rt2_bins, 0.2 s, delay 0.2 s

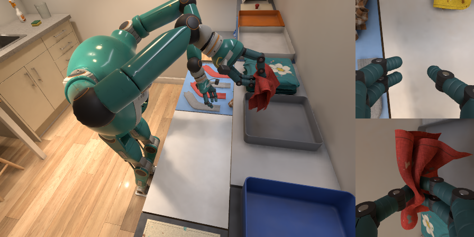R 625 -227 549, 84 0 -54, -54 1 -84, 0, tips 0 -7 142, 12 7 144, -12 6 144. L 484 89 165, 42 -6 -91, -16 -99 0, 32, tips 0 25 146, 12 -24 146, -12 -24 147. Base. Camera 526 -729 877, -20 67 -71, 97 22 -7

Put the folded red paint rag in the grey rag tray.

0 150 127 125 128 128 128 255 128 128 128 128 128 128 128 128 128 128 128 128 128 128 128 190 128 128 128 128 128 128 128 128 128 128 128 128
